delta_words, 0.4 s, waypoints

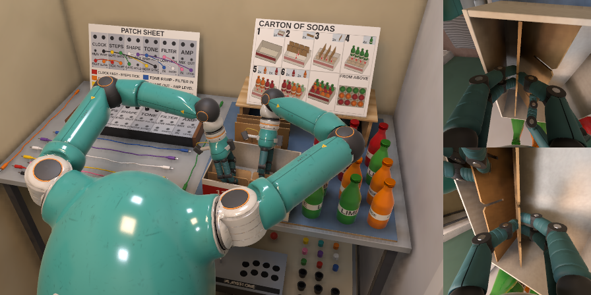R 109 862 922, -14 86 -49, 24 51 83, 0, tips 0 -4 145, 12 10 146, -12 10 146. L 16 850 899, 29 94 -17, 29 8 95, 0, tips 0 7 143, 12 -7 145, -12 -6 146. Base. Camera 955, -1 63 78, 100 2 0

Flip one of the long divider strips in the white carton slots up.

R right 4 up 7 away 11 tipaway 6 tipright 2 open 1t500519489i500485493m500484493 L left 1 down 12 tipleft 1t500477487i500517492m500519491 B500500500
